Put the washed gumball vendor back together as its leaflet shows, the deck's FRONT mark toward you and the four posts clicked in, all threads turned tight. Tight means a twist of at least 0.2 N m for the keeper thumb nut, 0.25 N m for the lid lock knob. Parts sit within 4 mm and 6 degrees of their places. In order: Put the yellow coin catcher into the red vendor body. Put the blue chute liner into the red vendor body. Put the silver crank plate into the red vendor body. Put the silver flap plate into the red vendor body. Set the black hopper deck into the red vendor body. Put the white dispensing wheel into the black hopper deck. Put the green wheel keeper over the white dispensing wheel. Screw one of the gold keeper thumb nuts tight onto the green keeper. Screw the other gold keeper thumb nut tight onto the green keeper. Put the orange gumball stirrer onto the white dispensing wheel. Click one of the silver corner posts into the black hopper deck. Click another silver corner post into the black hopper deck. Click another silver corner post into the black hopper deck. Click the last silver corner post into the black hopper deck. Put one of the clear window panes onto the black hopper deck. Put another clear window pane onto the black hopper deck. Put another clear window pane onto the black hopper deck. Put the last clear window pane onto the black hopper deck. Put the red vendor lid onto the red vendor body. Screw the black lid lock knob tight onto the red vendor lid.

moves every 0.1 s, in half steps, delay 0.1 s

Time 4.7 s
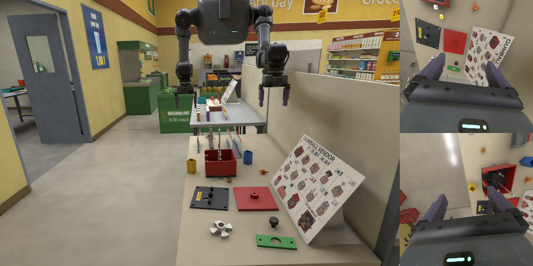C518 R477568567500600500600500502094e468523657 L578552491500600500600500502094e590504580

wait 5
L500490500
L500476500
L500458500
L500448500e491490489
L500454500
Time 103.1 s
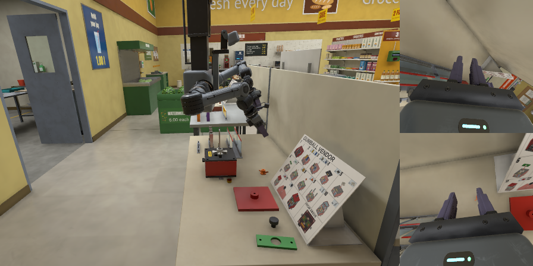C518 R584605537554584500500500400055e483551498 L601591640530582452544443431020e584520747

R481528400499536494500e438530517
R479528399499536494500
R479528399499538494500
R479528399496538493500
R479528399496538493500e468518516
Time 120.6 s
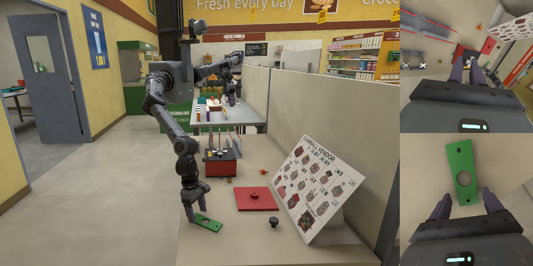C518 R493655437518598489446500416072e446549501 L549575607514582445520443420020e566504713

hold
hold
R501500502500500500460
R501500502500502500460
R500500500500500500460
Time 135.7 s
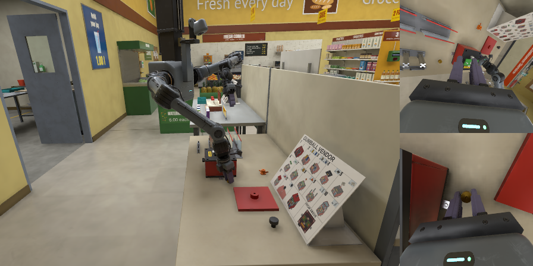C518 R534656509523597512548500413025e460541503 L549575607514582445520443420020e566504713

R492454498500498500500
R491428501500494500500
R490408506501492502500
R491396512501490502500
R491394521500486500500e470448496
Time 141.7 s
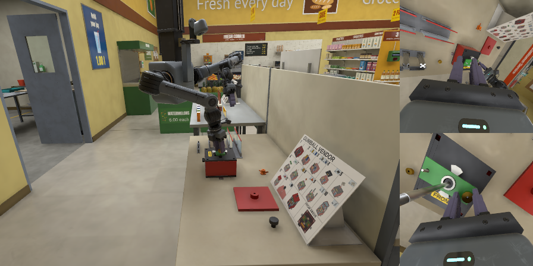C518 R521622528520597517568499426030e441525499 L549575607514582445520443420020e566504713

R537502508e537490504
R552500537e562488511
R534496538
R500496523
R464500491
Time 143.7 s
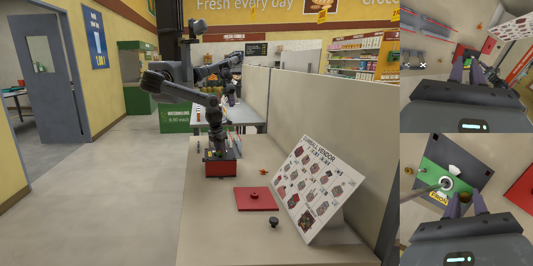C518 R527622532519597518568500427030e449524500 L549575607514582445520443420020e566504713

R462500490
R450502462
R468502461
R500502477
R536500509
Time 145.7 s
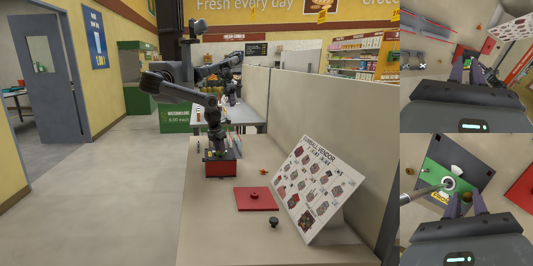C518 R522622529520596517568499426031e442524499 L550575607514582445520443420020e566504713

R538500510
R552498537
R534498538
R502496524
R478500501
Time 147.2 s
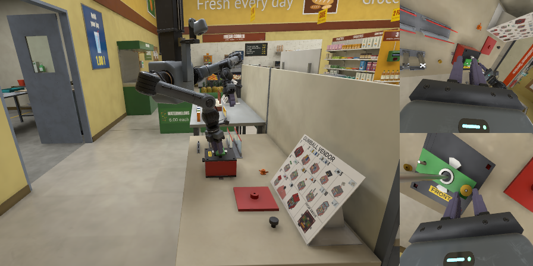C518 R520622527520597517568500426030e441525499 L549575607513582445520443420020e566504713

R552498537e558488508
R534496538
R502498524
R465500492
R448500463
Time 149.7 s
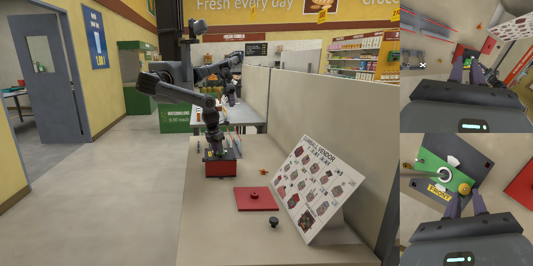C518 R521622526519597518568500426030e442525499 L549575607513582445520443420020e566504713

R537496541
R507496528
R481500504
R471502482
R479504480
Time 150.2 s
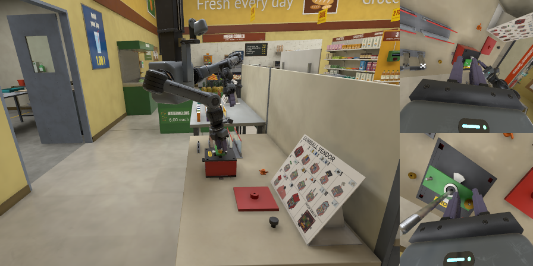C518 R526621533520596517568499427031e448524500 L550575607514582445520443420020e566504714

R488504484501500502470
R498502492
hold
hold
hold
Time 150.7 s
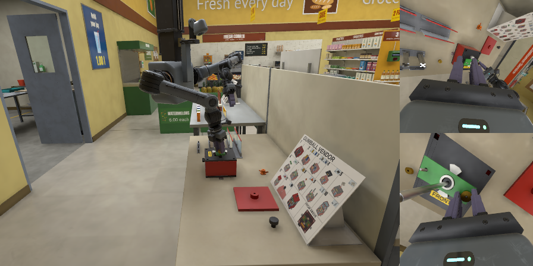C518 R523622530519597518568500427025e445524499 L549575607514582445520443420020e566504713

hold
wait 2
R503500501500516500500
R503500501500530500500
R503500501500536500500
R502500499500538500500
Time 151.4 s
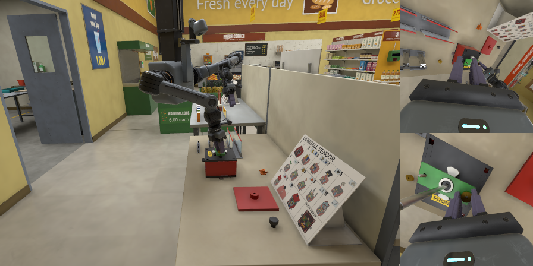C518 R524622530521597514557500417025e444524499 L549575607514582445520443420020e566504713

R502500499500538500500
R501500497500534500500
R499500498500520500500
hold
hold
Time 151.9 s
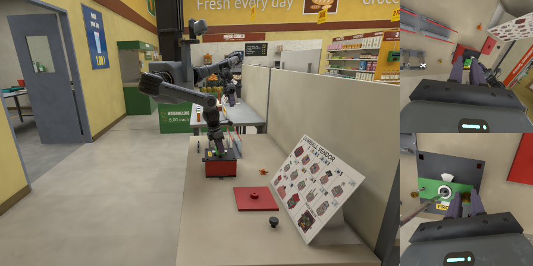C518 R524622530524597508533500406023e443526499 L549575607514582445520443420020e566504713

hold
hold
hold
R500500500500502500513
hold
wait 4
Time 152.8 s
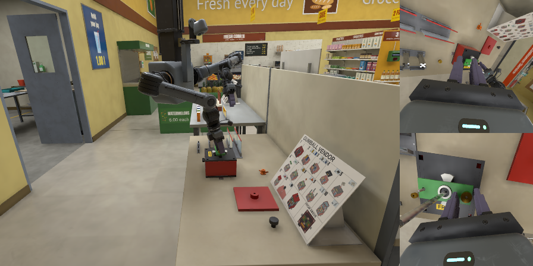C518 R524622530525597508532500405036e443526499 L549575607514582445520443420020e566504713

R499492498
R495476499
R481464504500502500500e479482500
R465458516499504503500
R449468536499506505510
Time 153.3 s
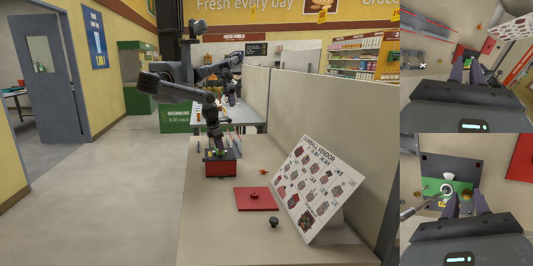C518 R522617530525597508531500405036e441524499 L549575607514582445520443420020e566504713

R437492559496510509500
R436510577497514511500
R441520585498516513500
R450524589499516514500e578490510
R465526594499516514500e610490522
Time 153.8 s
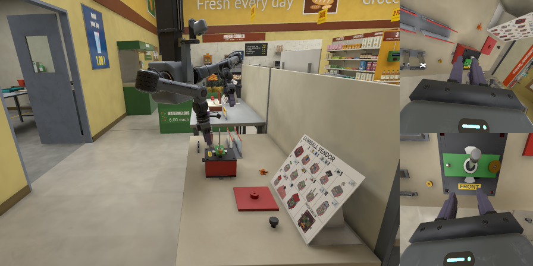C518 R506615547517598503521499402046e442522499 L549575607513582445520443420020e566504713

R482528601498516513500e634498536
R497530603500514512500e645506555
R508538594500514512500
R515552582501512509500
R516566567501510509500
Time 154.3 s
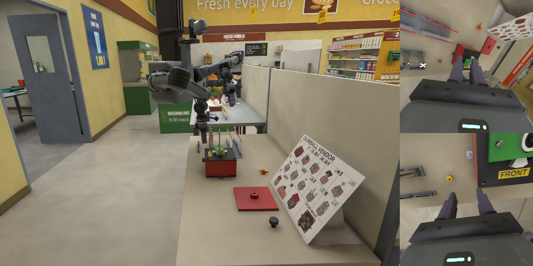C518 R502626576505600500505500400046e483526515 L549575607514582445520443420020e566504713

R514578552501508506500
R512572537502504503500
R507550524501502502500
R504528511500502500500
hold
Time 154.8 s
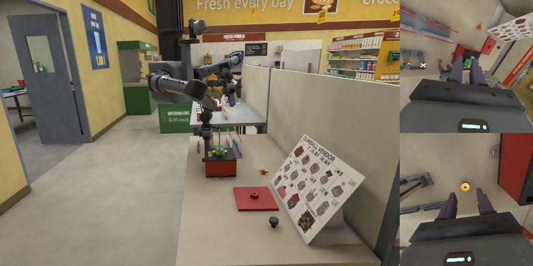C518 R505642587500600500500500400046e494538523 L549575607514582445520443420020e566504713

R500502500500500500500
hold
hold
hold
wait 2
R500512500
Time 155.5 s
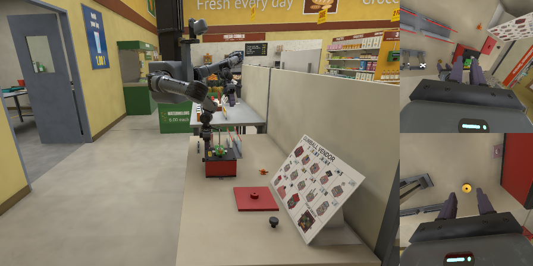C518 R505644588500600500500500400046e494539524 L549575607514582445520443420020e566504713

R499528498
R497542499
R497548499e503528510
R500542500
R500528500
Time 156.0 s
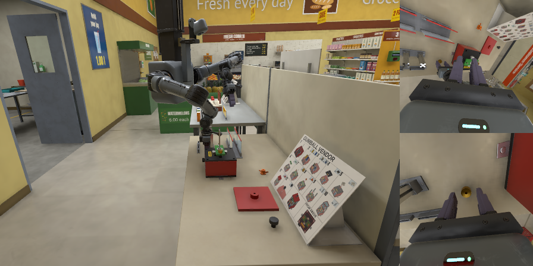C518 R505652588500600500500500400046e494545525 L549575607514582445520443420020e566504713

R500512500
hold
R502500499
R502500499500500500460
R500500500500500500460
R500500500500500500460
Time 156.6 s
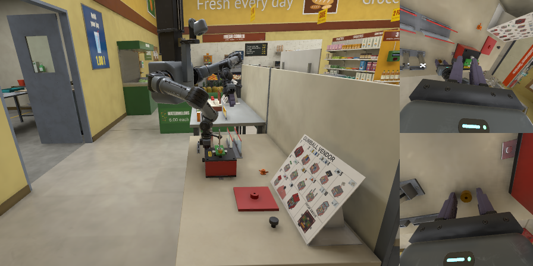C518 R505656588500600500500500400046e494547526 L549575607514582445520443420020e566504713

R500500500500500500460
hold
hold
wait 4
R502482499500502500500
R502460496500504500500
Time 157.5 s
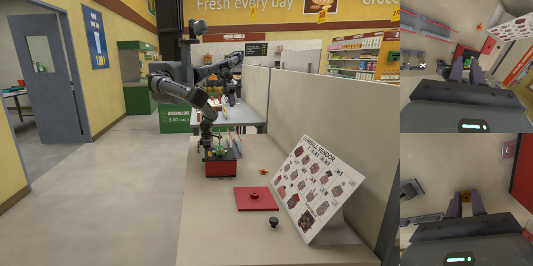C518 R505656588500600500500500400025e494547526 L549575607514582445520443420020e566504713

R506436487500512500500
R512416477500522500500
R518408467498530501500
R521408460498534501500e470430471 Le500498500
R523412459500536500500e466430473
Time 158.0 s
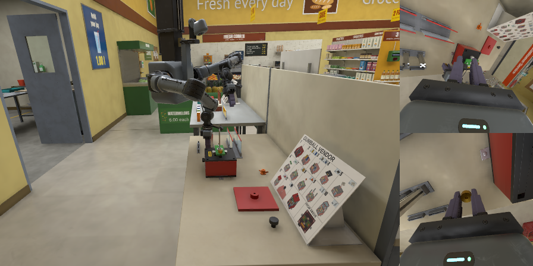C518 R508637583500600500484500401025e490535520 L549575607514582445520443420020e566504714

R523418459501538502500e463440475
R523432459501538502500e462458478
R521448460500538500500e465458483
R521462460500536500500e472454491
R524474461500536500500e476470491
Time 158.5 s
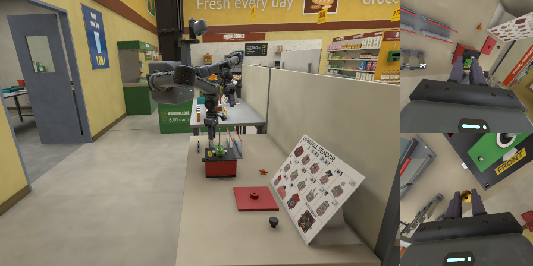C518 R514617571500600500449500414025e480519513 L549575607513582445520443420020e566504713

R525482460500538500500e481488490
R523488459500538500500
R521494460500536500500
R520498463500534500500
R516498472498526501500
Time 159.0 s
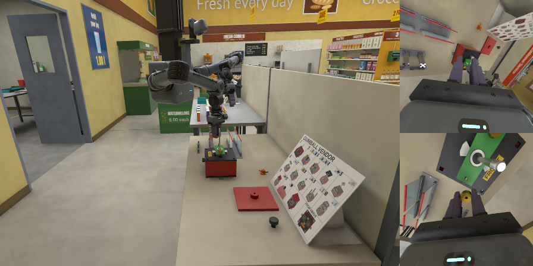C518 R520612560500600501422501437025e474515510 L549575607514582445520443420020e566504713

R511500482498516501500
R507500492499508498500
hold
hold
hold
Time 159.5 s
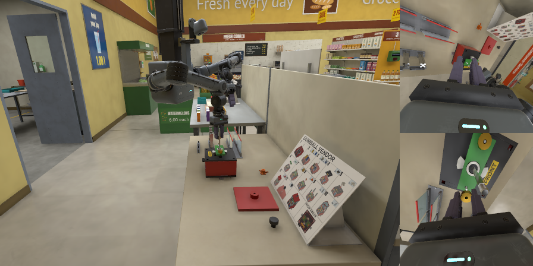C518 R523612556500600500414500449025e473516509 L549575607514582445520443420020e566504713

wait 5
R498504501
R498510501501500502500
R499520503
R499528503
R498528501
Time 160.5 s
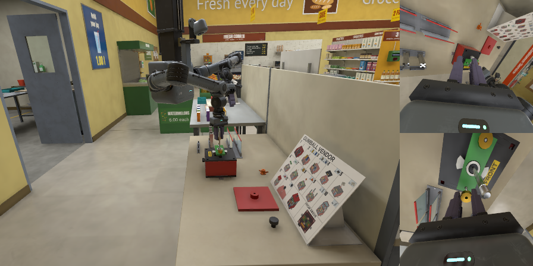C518 R523615556500600500414500449025e474518510 L549575607514582445520443420020e566504713

R500522500
R500520500
R500520500
R500516500
R500512500
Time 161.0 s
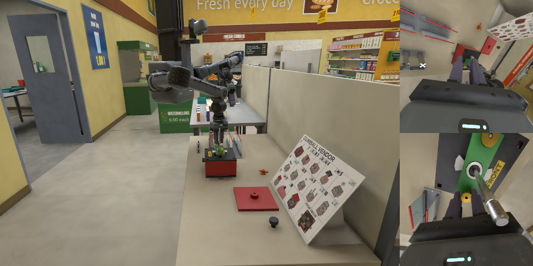C518 R523621556500600500414500449025e475522510 L549575607514582445520443420020e566504713

hold
hold
R500506500
R500506500500504500500
R500506500500518500500
R500506500500532500500e499502498
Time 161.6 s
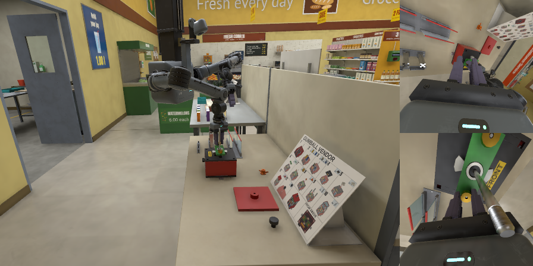C518 R523622556500600500413500450025e475522510 L549575607514582445520443420020e566504713

R500506500500540500500
R500506500500538500510
R500506500500524500504
hold
hold
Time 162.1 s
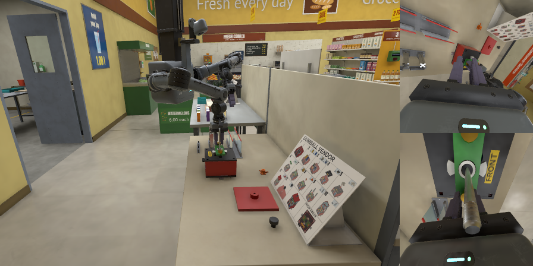C518 R523622556500600500403500477025e475523509 L549575607514582445520443420020e566504713

hold
R507500500
R512500505
R507500519
R500500532
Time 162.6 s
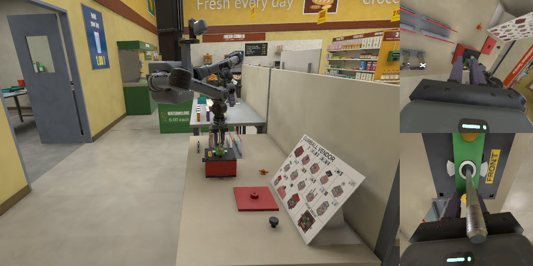C518 R523622556499600500402499478030e476523510 L549575607513582445520443420020e566504713

R489498525
R483498503
R491500464
R506500439
R516500452e487492494
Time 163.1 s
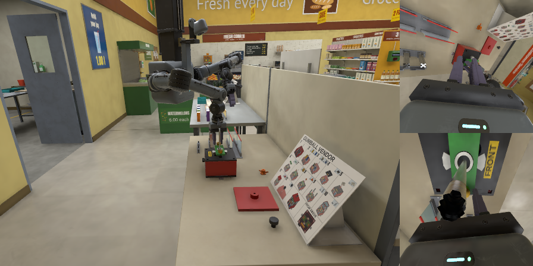C518 R522622556500600501403501478030e473523508 L549575608514582445520443420020e566504714

R519500489
R509500536
R492500562
R484500548
R481500511
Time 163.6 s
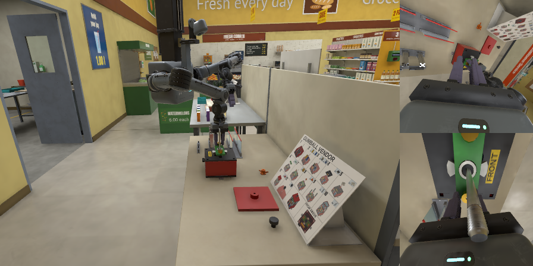C518 R523622558499600500402499478030e477523511 L549575607513582445520443420020e566504713

R491500464
R506500439
R517500453
R519500489
R511500535e526494513
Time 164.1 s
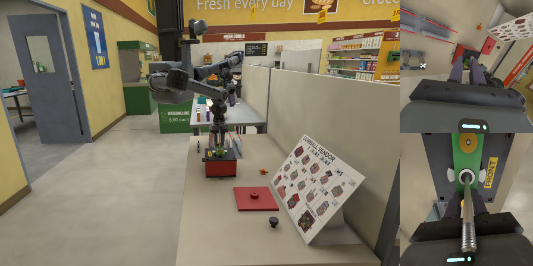C518 R524622552500600500402500478029e474523509 L549575607513582445520443420020e566504713

R494500561e531496517
R484500548e513500506
R479500512e489500493
R491500464
R506500439
